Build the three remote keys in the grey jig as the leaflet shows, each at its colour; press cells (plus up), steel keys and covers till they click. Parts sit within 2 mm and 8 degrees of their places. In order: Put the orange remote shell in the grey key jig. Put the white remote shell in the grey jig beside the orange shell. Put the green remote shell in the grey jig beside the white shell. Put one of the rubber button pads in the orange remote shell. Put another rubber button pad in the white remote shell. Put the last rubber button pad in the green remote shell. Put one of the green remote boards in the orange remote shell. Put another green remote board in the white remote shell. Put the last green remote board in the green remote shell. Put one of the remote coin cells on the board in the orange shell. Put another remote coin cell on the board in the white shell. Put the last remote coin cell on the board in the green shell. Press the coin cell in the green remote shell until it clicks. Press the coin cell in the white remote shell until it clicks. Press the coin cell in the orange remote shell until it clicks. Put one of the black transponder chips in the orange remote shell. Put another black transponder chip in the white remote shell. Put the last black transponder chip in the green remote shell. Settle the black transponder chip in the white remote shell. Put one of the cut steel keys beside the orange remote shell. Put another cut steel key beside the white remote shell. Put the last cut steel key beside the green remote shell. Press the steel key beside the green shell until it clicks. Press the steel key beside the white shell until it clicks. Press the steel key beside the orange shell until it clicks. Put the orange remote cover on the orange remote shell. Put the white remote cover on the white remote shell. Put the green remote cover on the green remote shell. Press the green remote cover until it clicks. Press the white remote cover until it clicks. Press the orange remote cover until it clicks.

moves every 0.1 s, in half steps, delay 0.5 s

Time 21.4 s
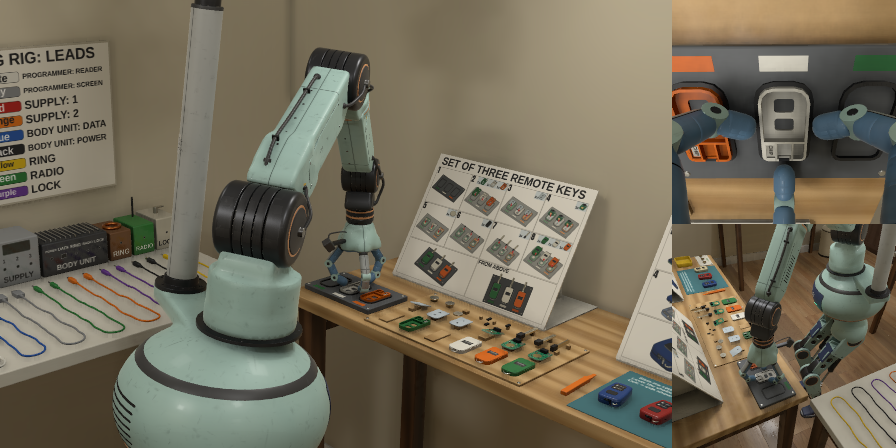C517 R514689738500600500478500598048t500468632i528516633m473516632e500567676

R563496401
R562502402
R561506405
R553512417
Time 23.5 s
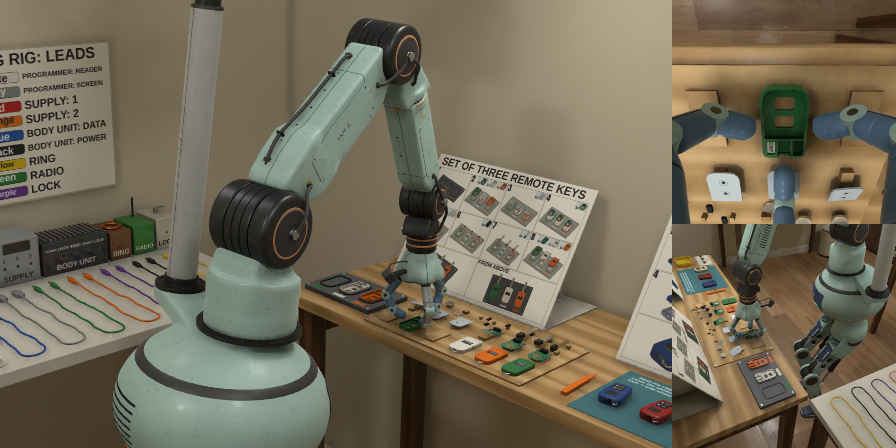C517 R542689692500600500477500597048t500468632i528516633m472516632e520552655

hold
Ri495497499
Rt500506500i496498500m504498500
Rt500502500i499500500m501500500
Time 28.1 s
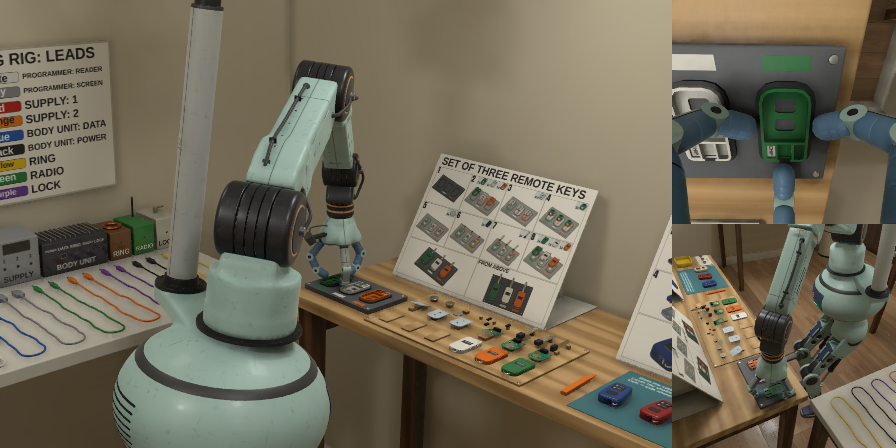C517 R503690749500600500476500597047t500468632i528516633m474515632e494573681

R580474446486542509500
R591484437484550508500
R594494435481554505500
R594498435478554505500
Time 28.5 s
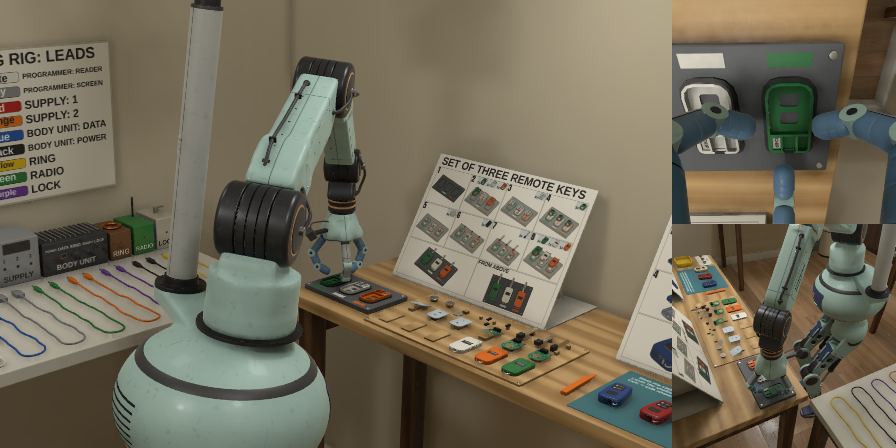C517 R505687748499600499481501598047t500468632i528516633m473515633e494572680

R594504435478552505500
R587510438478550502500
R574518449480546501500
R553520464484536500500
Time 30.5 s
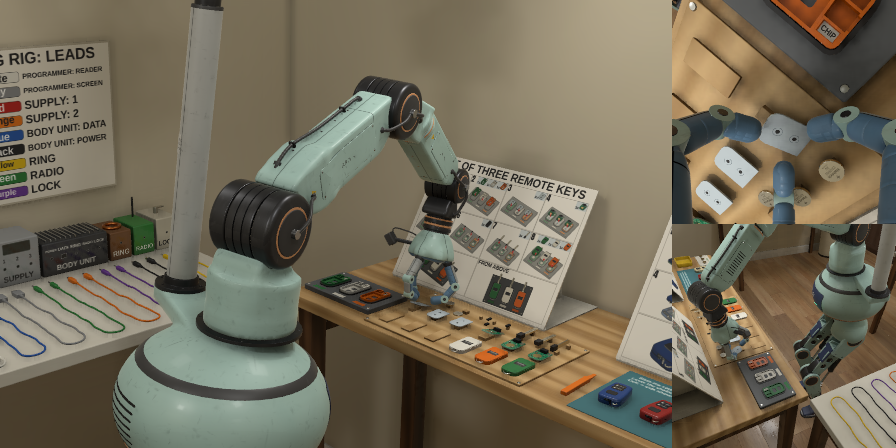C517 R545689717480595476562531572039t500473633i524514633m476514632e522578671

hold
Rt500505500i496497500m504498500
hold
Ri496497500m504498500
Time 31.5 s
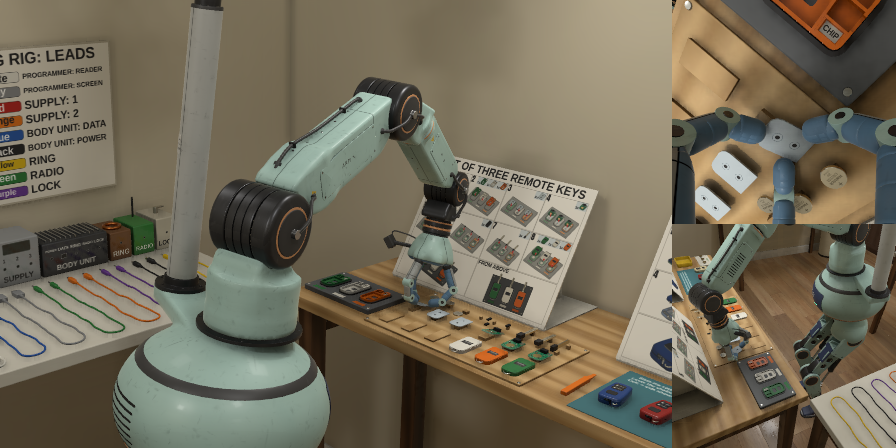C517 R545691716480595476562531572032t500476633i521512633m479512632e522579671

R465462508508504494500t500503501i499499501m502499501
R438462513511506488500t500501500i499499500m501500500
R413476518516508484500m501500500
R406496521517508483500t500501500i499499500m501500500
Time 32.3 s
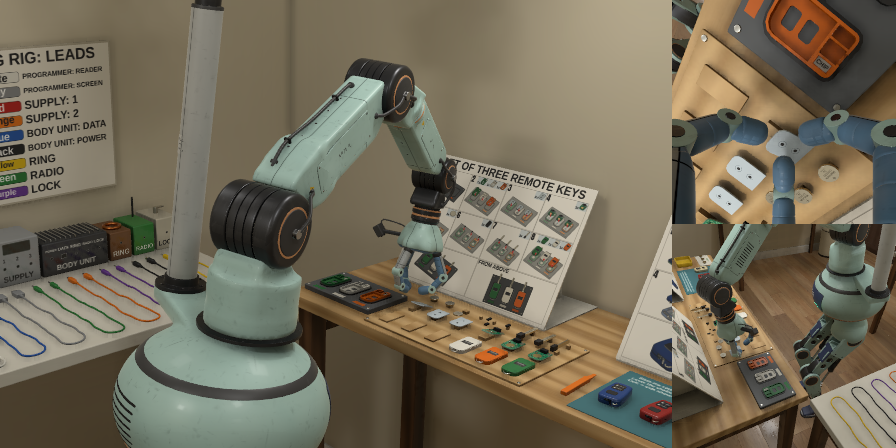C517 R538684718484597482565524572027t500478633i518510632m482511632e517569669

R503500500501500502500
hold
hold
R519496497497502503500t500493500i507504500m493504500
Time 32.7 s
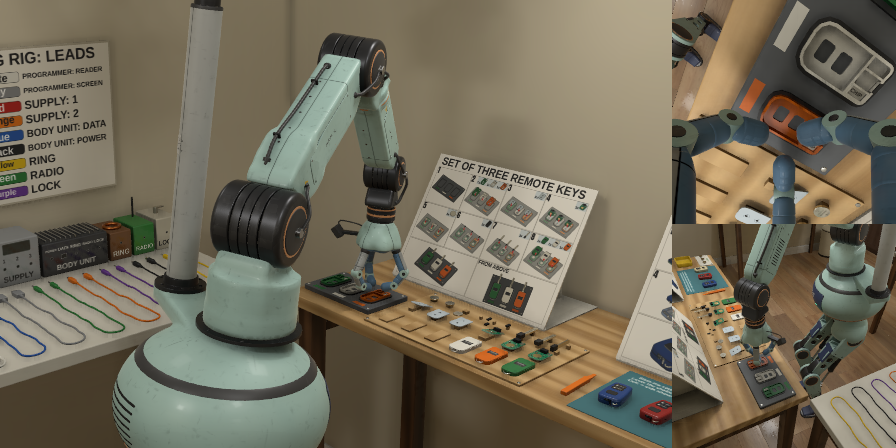C517 R522685722494600493571509570025t500479632i517510632m482510632e507559669

R540494492494502508500
R555492491491502510500
R561492489489504512500
R564494489487504513500
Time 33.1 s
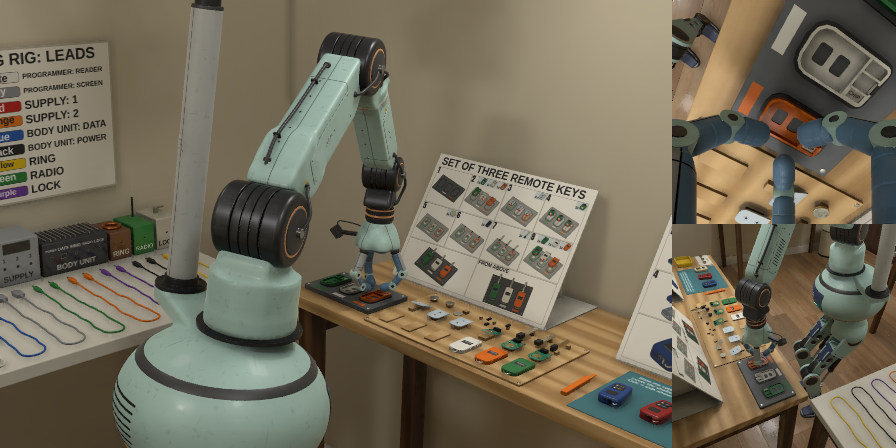C517 R521685723495600494571508570024t500479632i517510632m482510633e507559669

R564498489487504513500
R564504489489504512500
R558512488489504512500
R538516492491504510500
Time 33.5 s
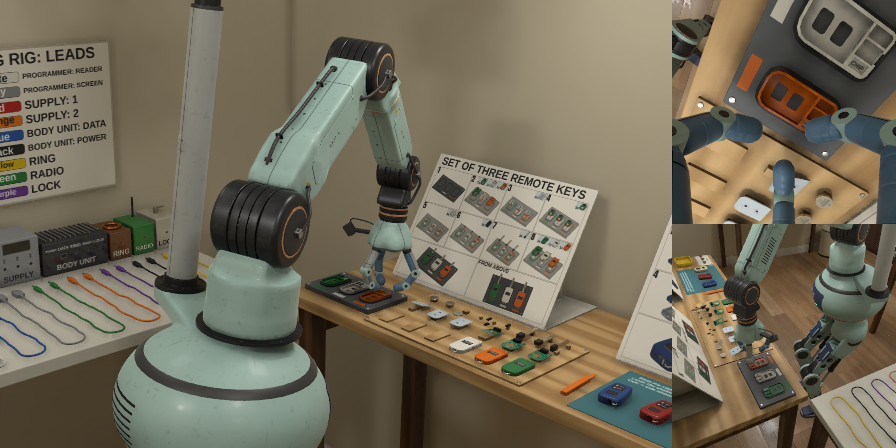C517 R528684721490599490572514568038t500473632i523514632m476513633e511562668

R516518497491504508500
R504512499495502504500
hold
R500500500
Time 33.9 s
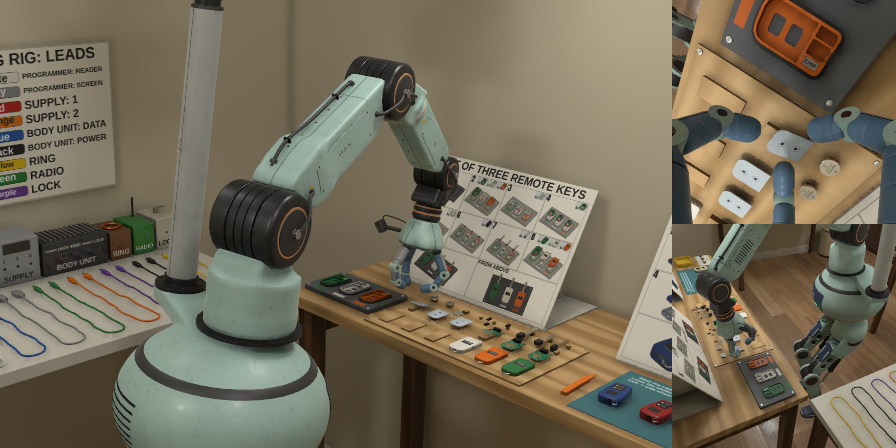C517 R542683718480596482572527564040t500472632i524514632m476514633e520571668

hold
hold
R497508500498498501500
R496516498
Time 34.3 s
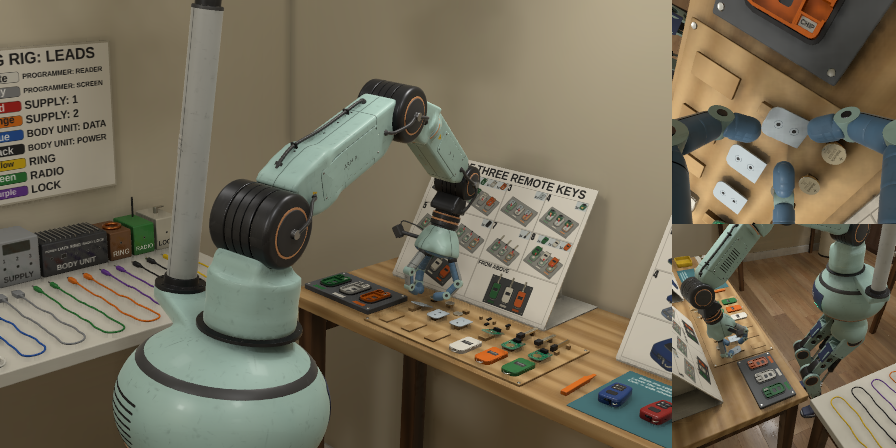C517 R547686717473594477571535561040t500472632i524514632m475514633e525580670

R496518498
R495514497500498500500
R495510497
R499508498
hold
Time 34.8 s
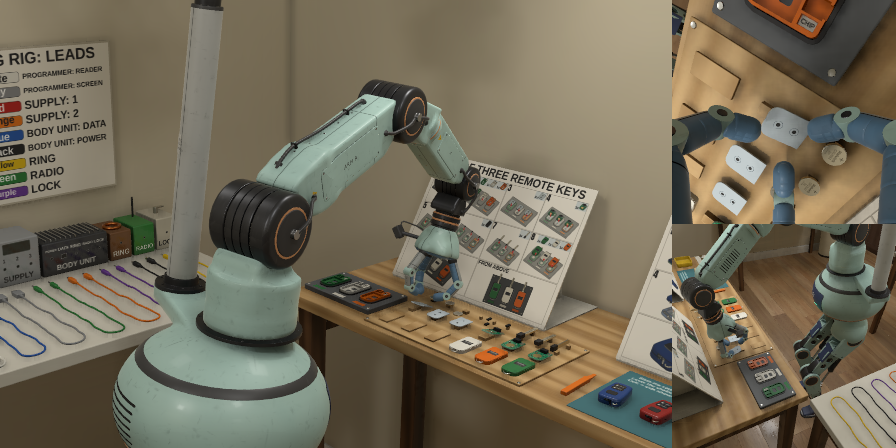C517 R547687717473594477571535561040t500472632i524514632m475514633e525580670

hold
hold
Rt500506500i496497500m505497500
hold
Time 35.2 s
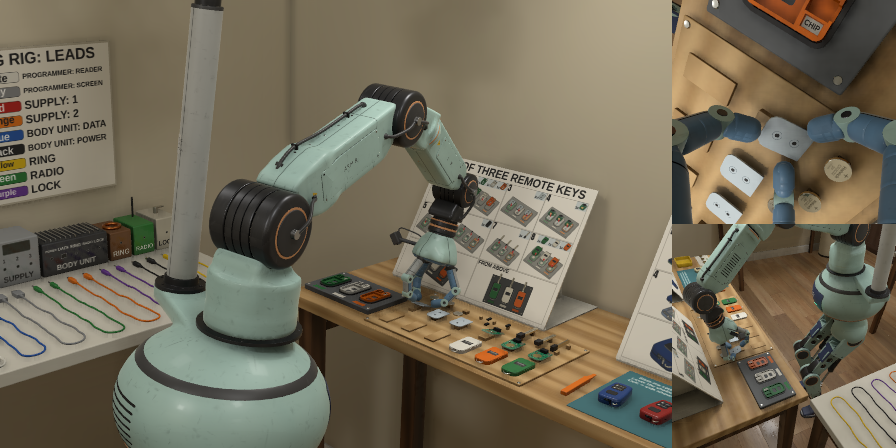C517 R546690716473593476570536562040t500472632i524514632m475514633e525582671

hold
Rt500499500i499500500m501500499
R500500500t500499499i498499499m502499498
R500492500t500500499i498499499m502499498
R496482501m502499499
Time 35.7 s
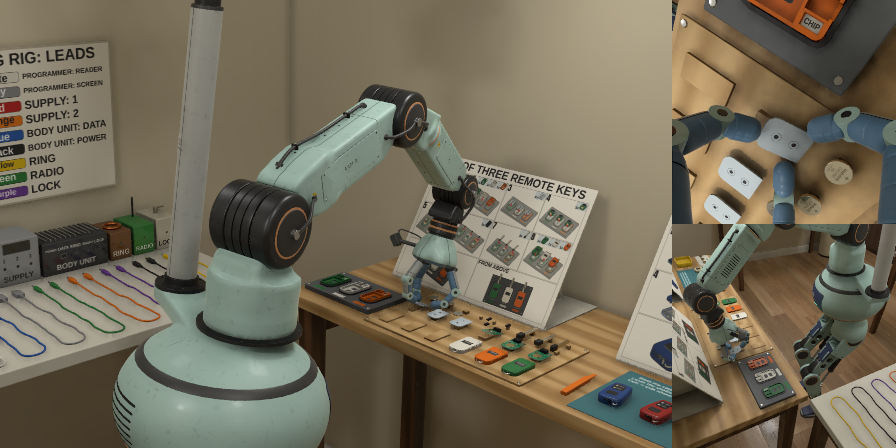C517 R546691716473593476570536562038t500473632i523514632m476514633e525582671

R475468505505500493500
R452460508511500488500
R423468517517498483500
R404486522517498480500
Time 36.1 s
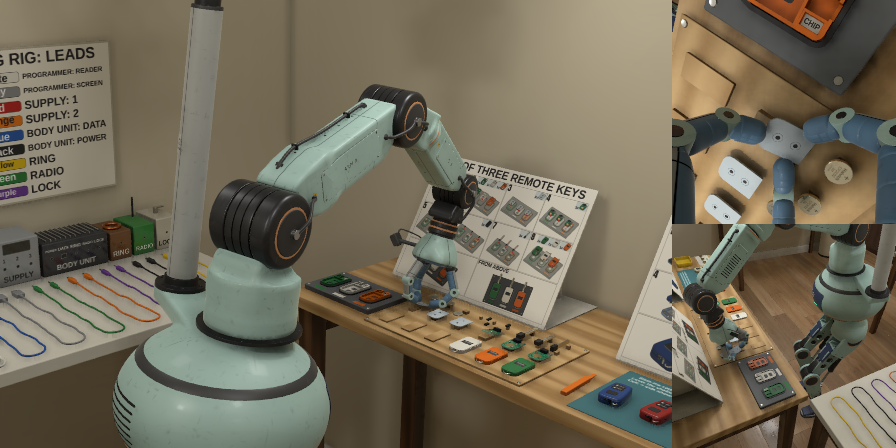C517 R546690716473593476570536562033t500476632i522512633m479512633e525582671

R406504521519498479500
R422518516520498481500
R452522508517498483500
R483518504513498487500
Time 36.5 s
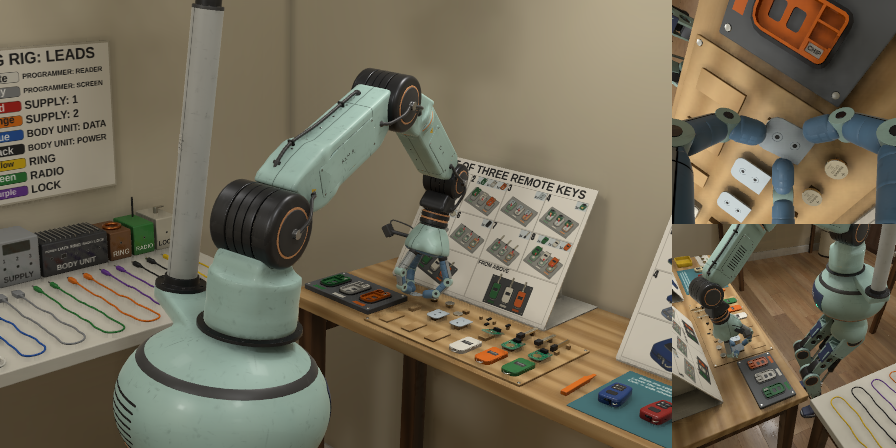C517 R541684718478595480572530563032t500477632i522512633m479511632e520572669

R496512501508498491500
hold
hold
hold
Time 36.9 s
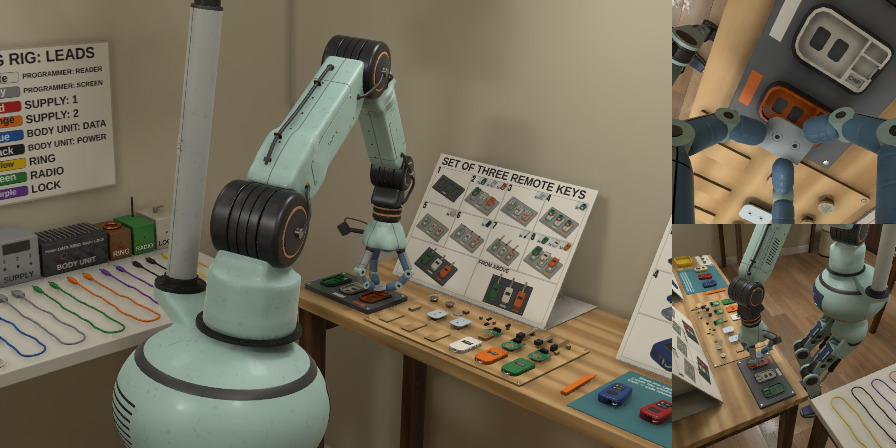C517 R522685722493600494573509567032t500477632i522512633m479511632e507560669

R502502499501500507500
R502506499500500513500
R502506499
R501504502
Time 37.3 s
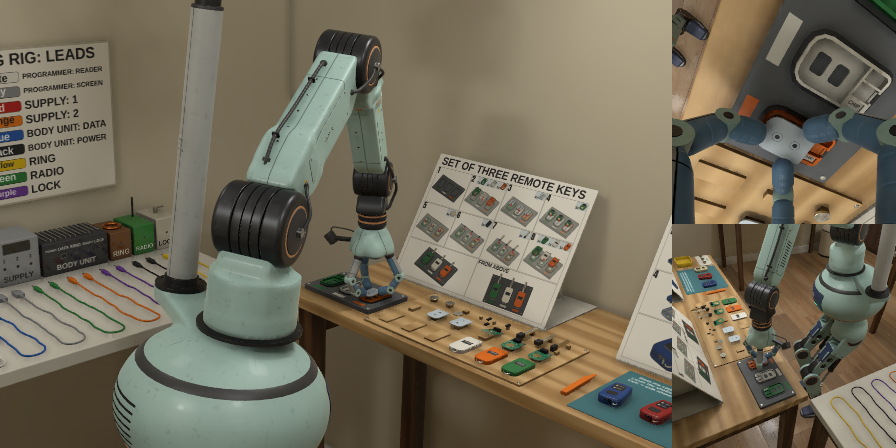C517 R520688723501600500573500568032t500477632i522512633m479511632e505558669

hold
R500502500
hold
hold
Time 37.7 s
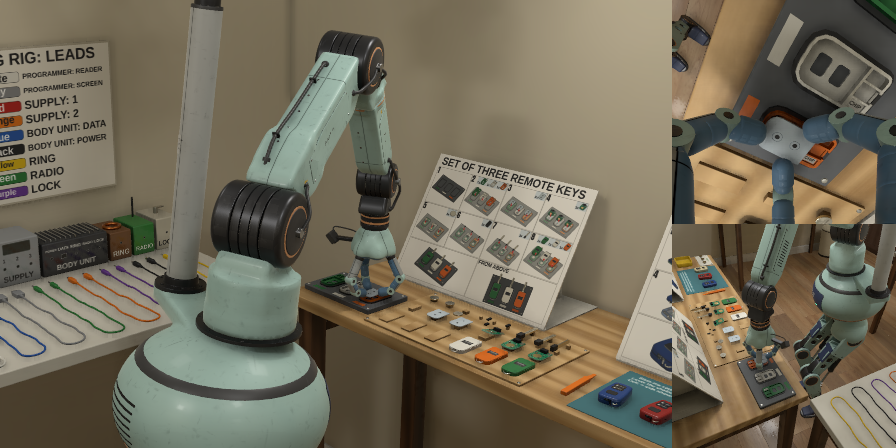C517 R520688723496600500573503568032t500477632i522512633m479511632e506559669

hold
hold
Rt500498500i500500499m500501500
Rt500496501i502502500m498502501
Rt500496501m497503501
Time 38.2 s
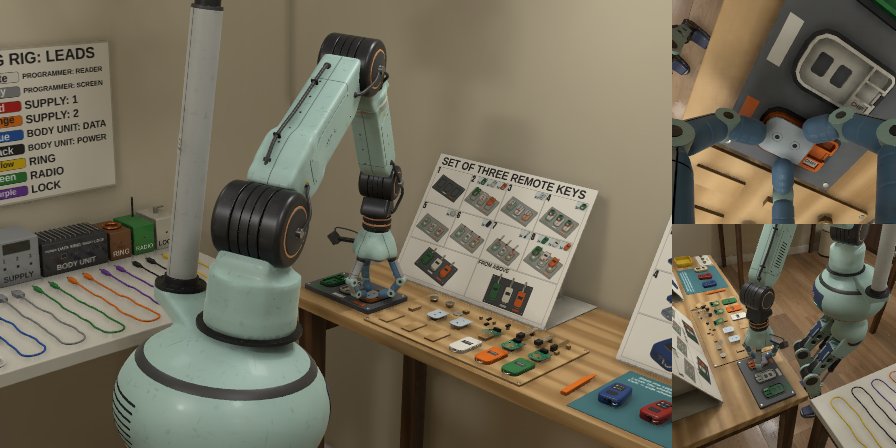C517 R520689723495600500573504568032t500477632i522512633m479511632e507560669

Ri502502500
hold
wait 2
R500496500
R500490500
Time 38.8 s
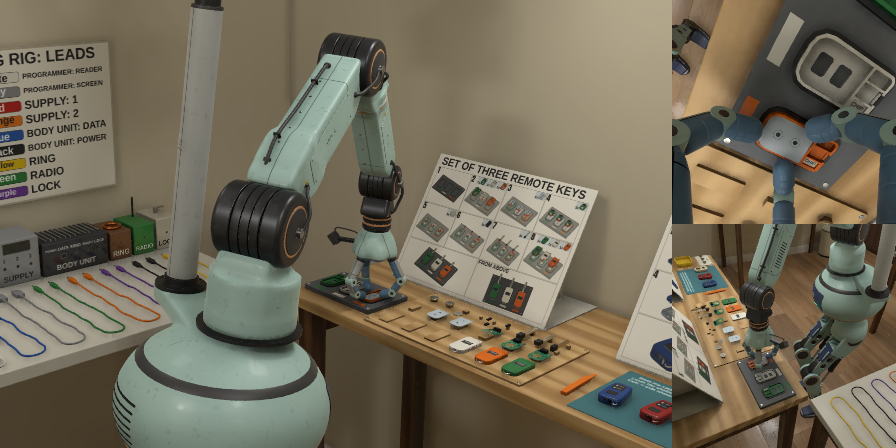C517 R520689723495600500573504568036t500473633i523513633m478513633e507560669

R506480495500494500500
R526470481500480500500
R553466464502466499500
R577474449502456499500
R591484440500448497500
R595494436502442496500
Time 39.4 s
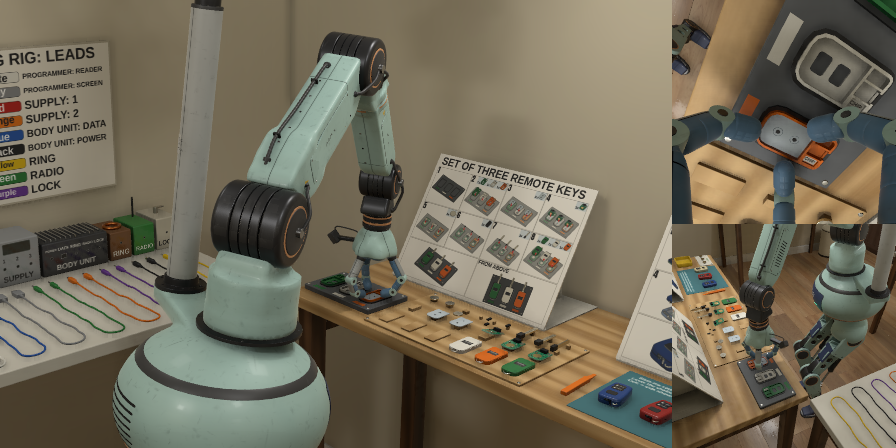C517 R520688723495600500573504568039t500472633i524514632m476514633e507559669

R595500436502440496500
R594504435499442496500
R591510437499444496500
R579516448499448496500
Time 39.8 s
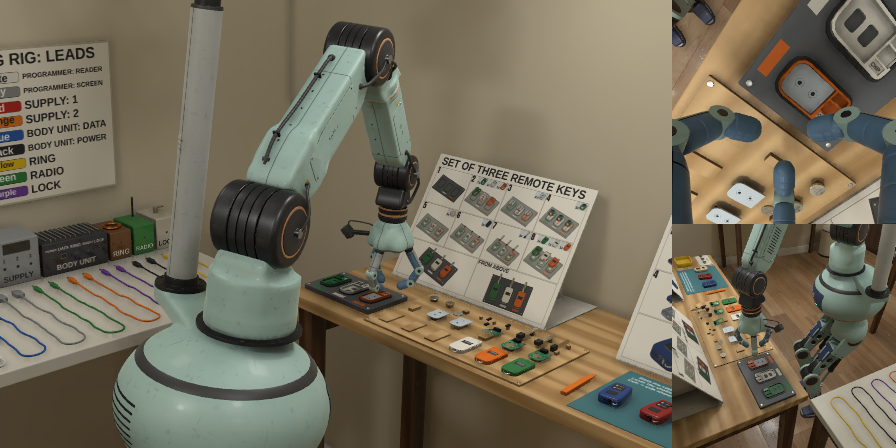C517 R530681716495600500555502583039t500472633i524514632m476514633e511554662

R559520461499456496500
R532520479500470497500
R512514493500484497500
R503508497
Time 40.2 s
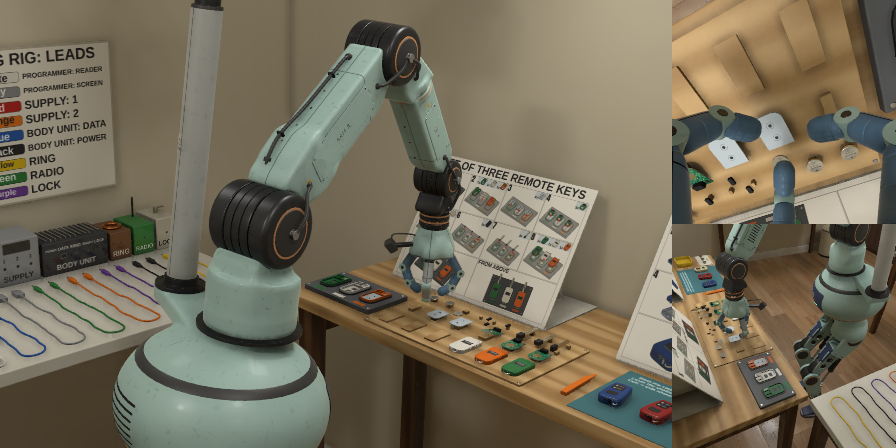C517 R548681704497600500520500598039t500472633i524514632m476514633e520553654

R500504500500498500500
hold
hold
R497508500
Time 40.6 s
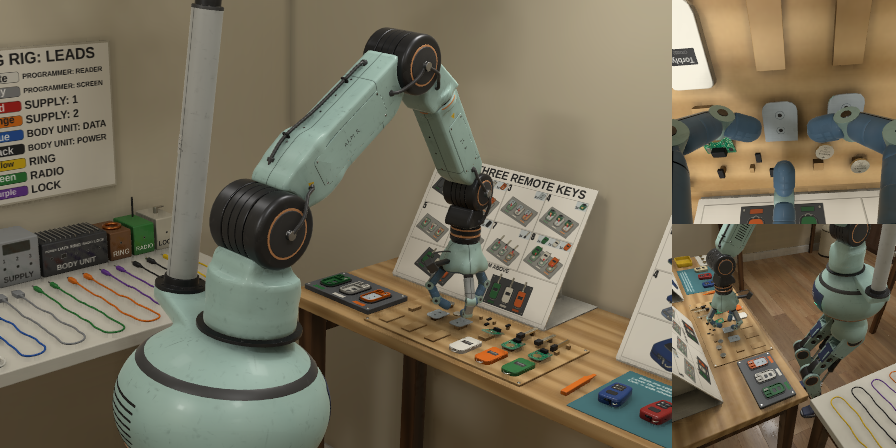C517 R564685693499600500483500599039t500472633i524514632m476514633e527555651

R497516500
R500518500
R501514502
R500510500
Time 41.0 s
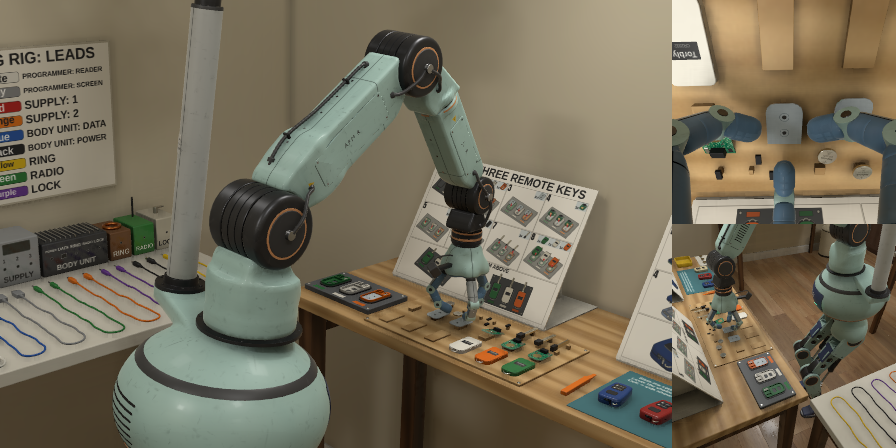C517 R564686693500600500480500598039t500472633i524514632m476514633e528556651

R500508500
hold
hold
hold
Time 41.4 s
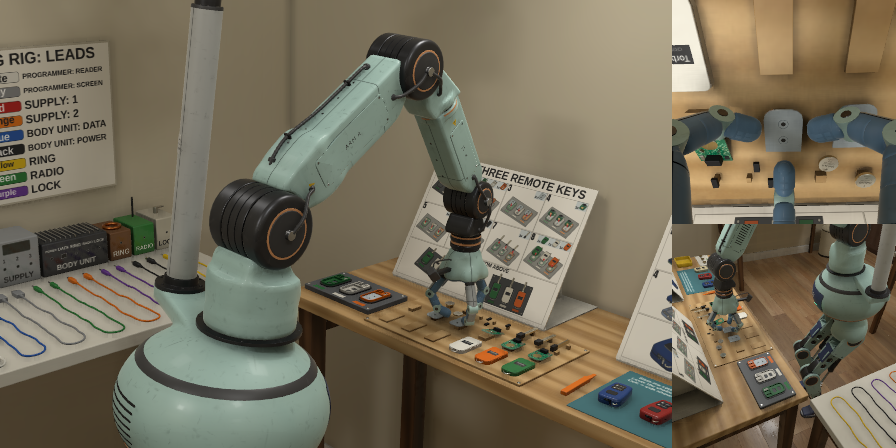C517 R564689693500600500480500598039t500472633i524514632m476514633e529558652

Rt500507500i496497500m505497500
hold
hold
Rt500500499i498499499m501499499
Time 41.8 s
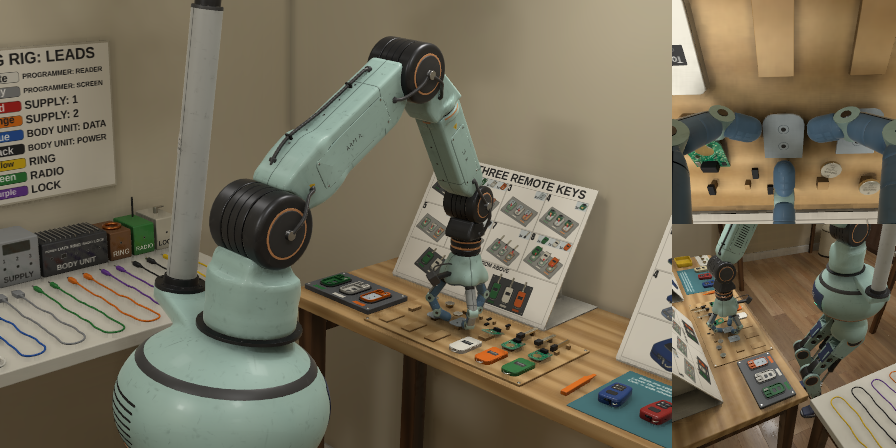C517 R564690693500600500480500598039t500472633i524514632m476514633e529559652

Rt500500498i498498498
hold
R500496500
R499488498m501500499
R488480507
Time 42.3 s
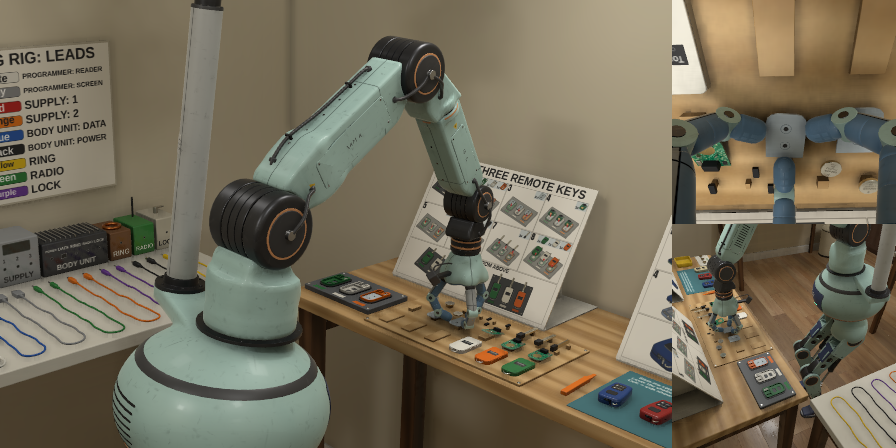C517 R564690693500600500480500598033t500476634i523513633m480512633e529559652

R466470525
R443468544
R422476562
R410486570500498500500
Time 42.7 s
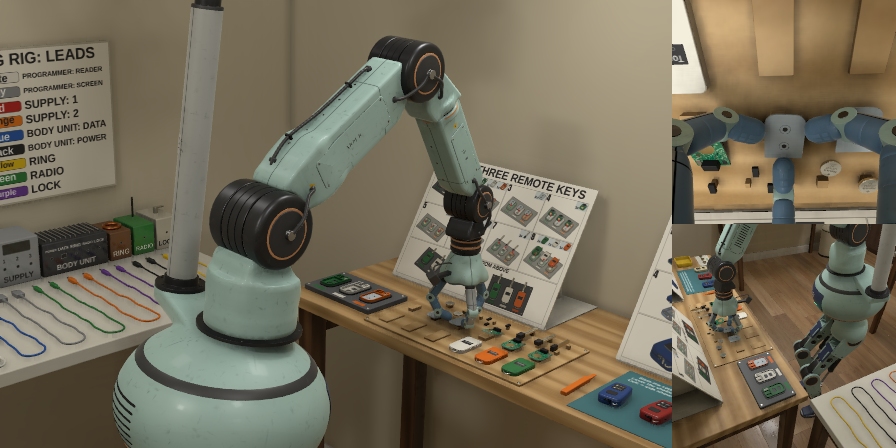C517 R564690693500600500480500598033t500475632i523513633m479511633e529559652

R407492572
R407496572
R407500572
R405504574
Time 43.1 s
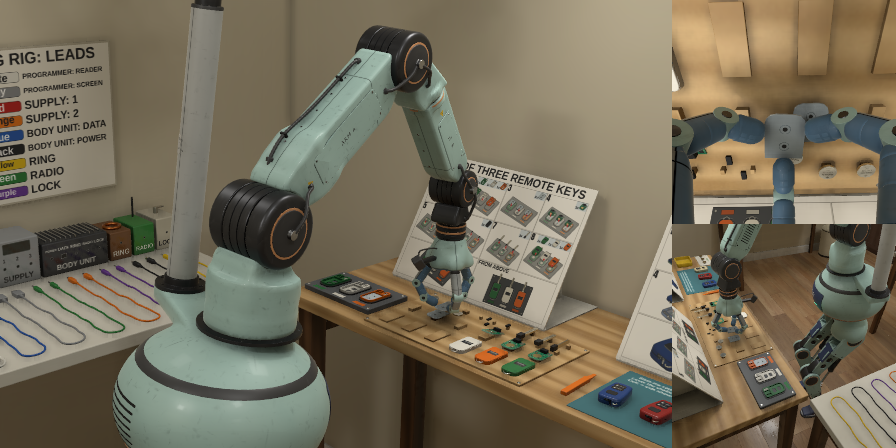C517 R555684700500600500480500598033t500475632i523513633m480511632e524555653

R407508572
R413512567
R427518556501498502500
R448520541
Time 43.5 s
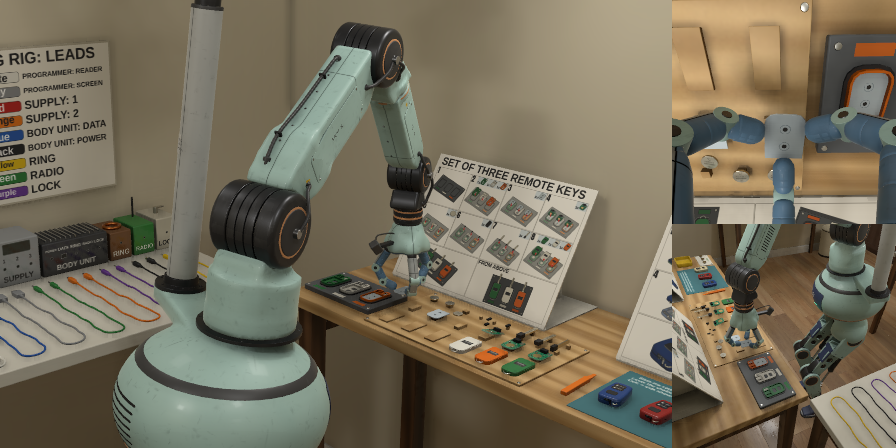C517 R535682716500600500479500598033t500475632i523513633m480512632e513554661

R474518519
R491512505
R498506501
hold
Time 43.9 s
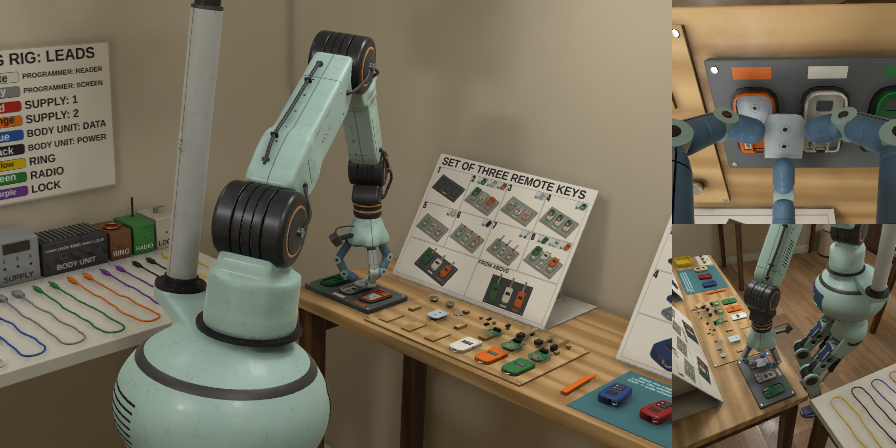C517 R515684731501600500479501598033t500475632i523513633m480512632e503559670

hold
hold
R502502499500494500500
R503506500500490500500
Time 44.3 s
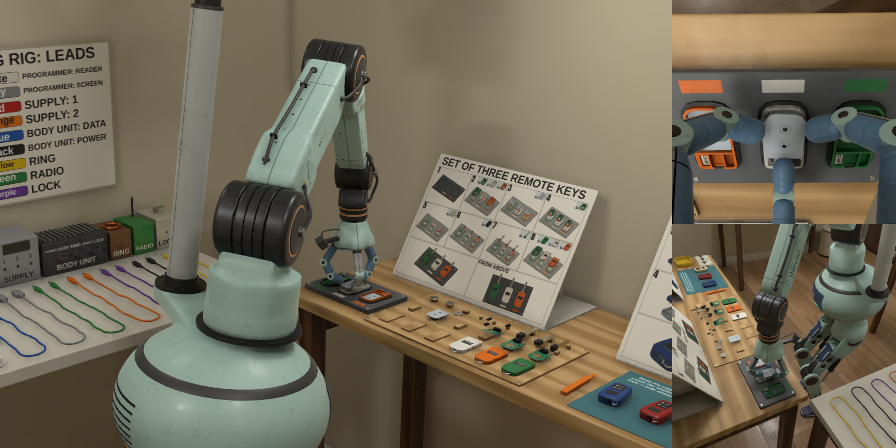C517 R510688735500600500478500598033t500475632i523513633m480512632e499563674

R503506500
R500504500500498500500
hold
R500502500
hold
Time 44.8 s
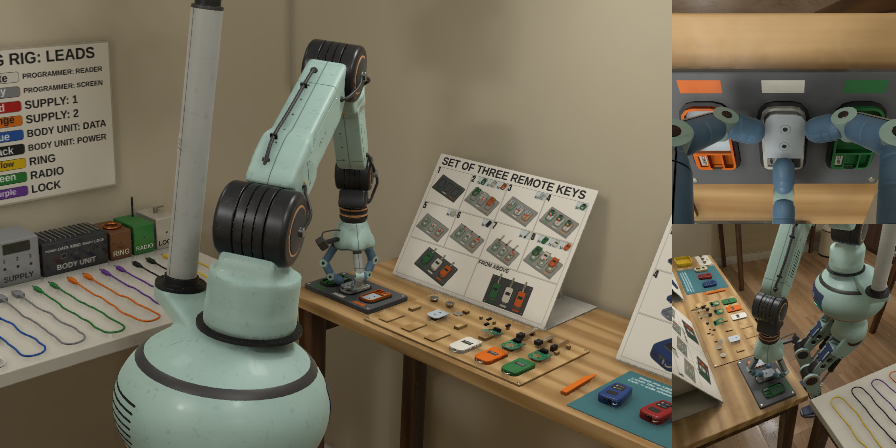C517 R510688735500600500476500597033t500475632i523513633m480512632e499563675

hold
hold
Ri499500500m500501500
Rt500499500i501501500m499501500
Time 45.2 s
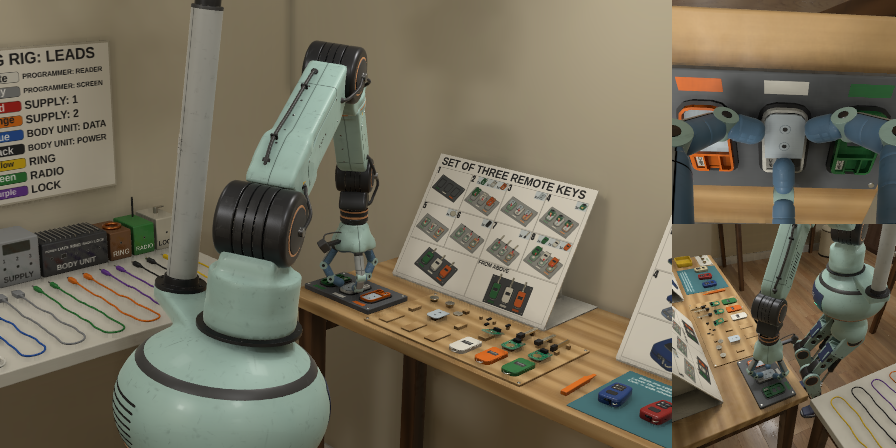C517 R510689735500600500474500596033t500475632i523513633m480512632e499564675

Rt500497500i503501500m497501500
Ri503501500
Ri501500500m497501500
R500498500
R500492500m499501500
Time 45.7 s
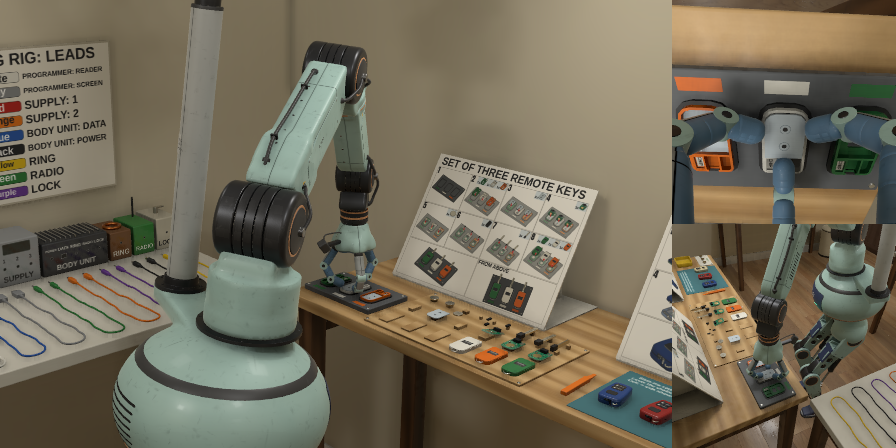C517 R510689735500600500474500596034t500475632i523513633m480512632e499564675

R503484497500498500500
R523474486497488503500
R547466472494476508500
R574472454493466514500
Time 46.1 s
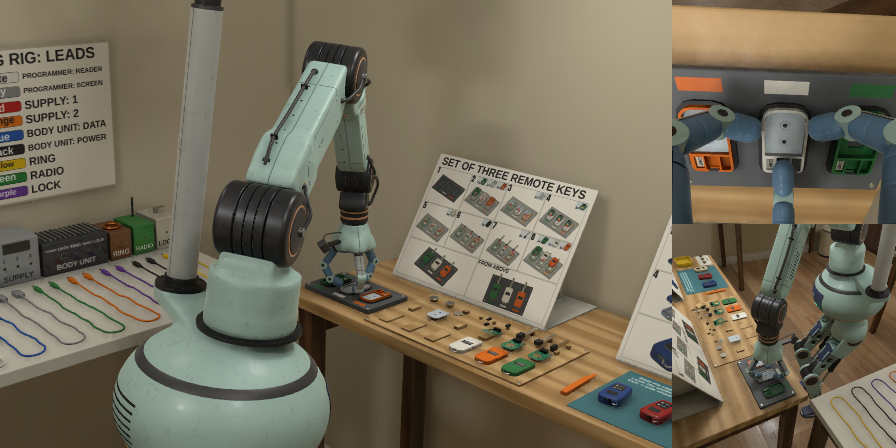C517 R510689735500600500474500596039t500473632i525514633m477513632e499564675

R593482443493458516500
R601490440493454516500
R604498437494452518500
R602504438495452519500
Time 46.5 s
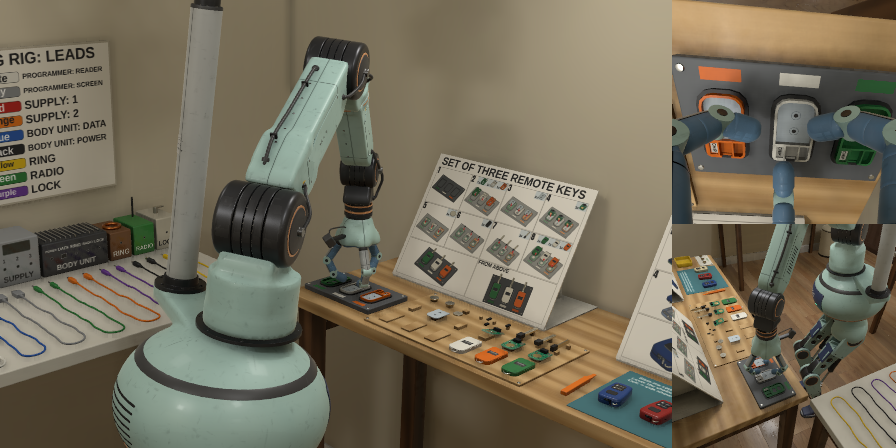C517 R512686734499600499470500595040t500472632i525514633m476514632e500562673

R599510441497452521500
R586516447498456520500
R571520457500462516500
R541520474500474510500
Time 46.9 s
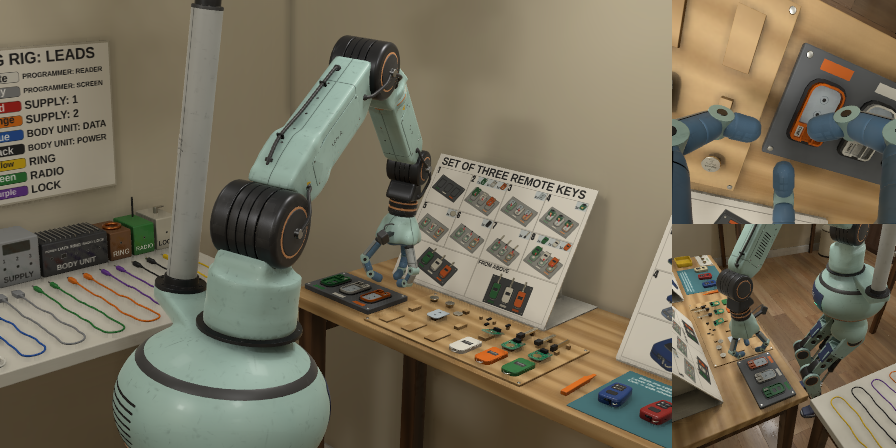C517 R533681720488599492439499580040t500472632i524514633m476514632e512560667

R515518490501484507500
R503512497
hold
hold
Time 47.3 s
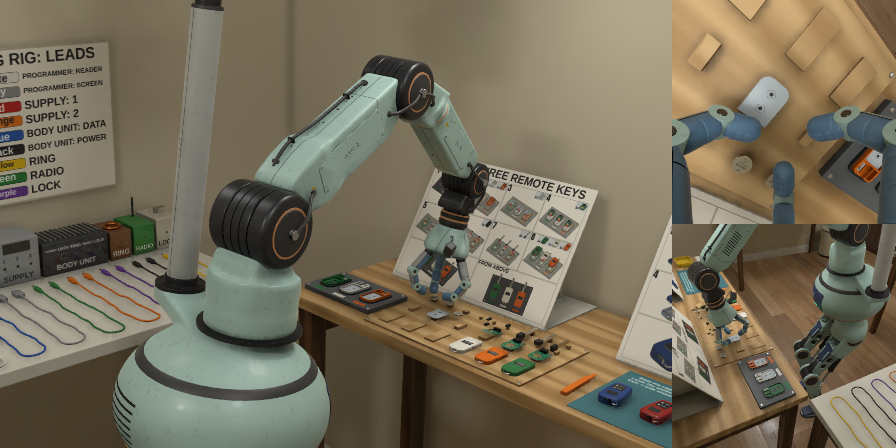C517 R553683708476596485417488555040t500472632i524514633m476514632e526568662

hold
R496498498498518491500
R493494495497540481500
R489492493500556474500
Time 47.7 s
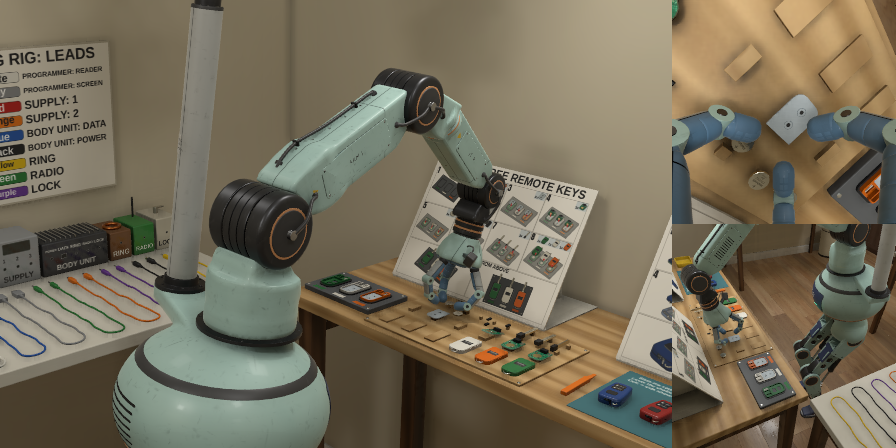C517 R557686705473595483413484546040t500472632i524514633m476514632e530574662

R488494492503562472500
R488496492505566472500
R489498493508568475500
R492502494507560481500
R493504495507548484500
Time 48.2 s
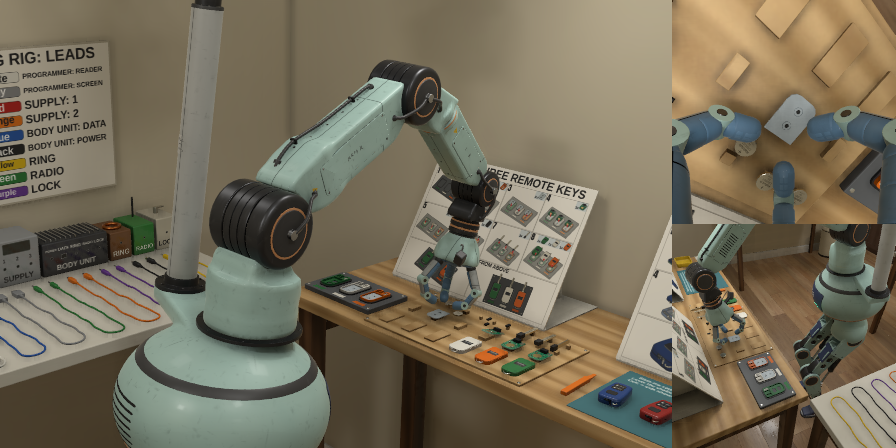C517 R556686704479597486423492563040t500472632i524514633m476514632e529570661

R496504498505528491500
hold
hold
R502508499
